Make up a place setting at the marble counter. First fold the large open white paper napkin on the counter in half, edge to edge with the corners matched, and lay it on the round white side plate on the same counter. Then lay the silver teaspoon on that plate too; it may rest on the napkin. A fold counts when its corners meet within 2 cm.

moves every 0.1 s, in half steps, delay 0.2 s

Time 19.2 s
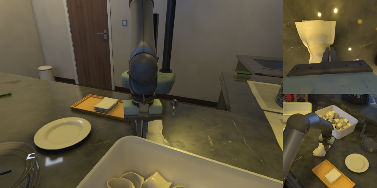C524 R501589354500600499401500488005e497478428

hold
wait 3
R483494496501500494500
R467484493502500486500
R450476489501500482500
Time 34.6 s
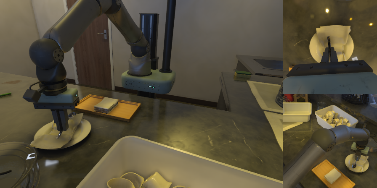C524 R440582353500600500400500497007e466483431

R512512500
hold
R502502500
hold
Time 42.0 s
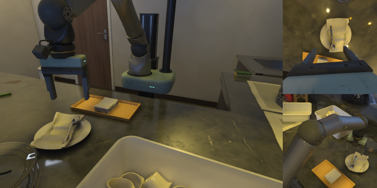C524 R446557361500600500400500497090e471468442

hold
hold
hold
hold
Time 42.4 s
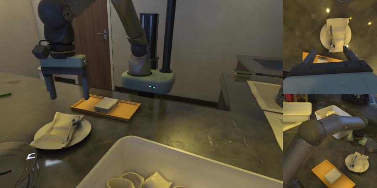C524 R446557361500600500400500497090e471468442

done
